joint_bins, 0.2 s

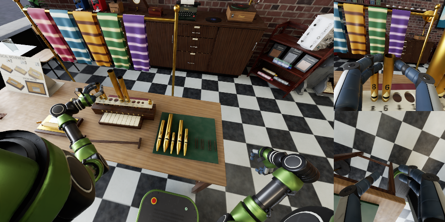R joints 40 -6 129 35 -98 125, 393 -406 71, 5 -8 -100, -90 -43 -1, 39, tips 0 -29 145, 12 28 146, -12 27 146. L joints 53 22 87 91 -93 18, 614 552 247, 100 -2 0, -2 -100 0, 25, tips 0 20 145, 12 -21 146, -12 -21 146. Torso joints 551. Base. Head 11 52. Camera 107 16 770, 61 12 -79, 20 -98 0

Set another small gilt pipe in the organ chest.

128 128 128 128 128 128 79 128 128 128 128 128 128 128 128 128 130 126 131 129 126 129 58 128 129 128 128 128 128 128 127 128 128 128 128 128 128 128
